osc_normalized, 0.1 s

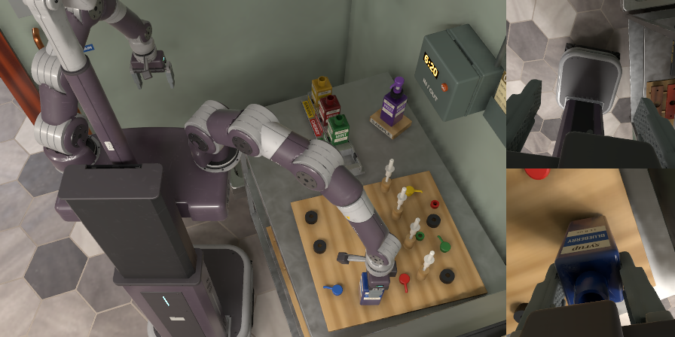R -203 -594 117, 1 0 -100, -100 -2 -1, 54. L 410 47 244, 0 0 -100, 0 -100 0, 94. Base. Camera -732 -400 1511, 54 8 -84, 3 -100 -8

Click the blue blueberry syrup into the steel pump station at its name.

[0.044, 0.004, 0.040, 0.004, -0.002, 0.007, 0.03, 0.000, 0.000, 0.000, 0.000, 0.000, 0.000, -1.00, 0.000, 0.000, 0.000]
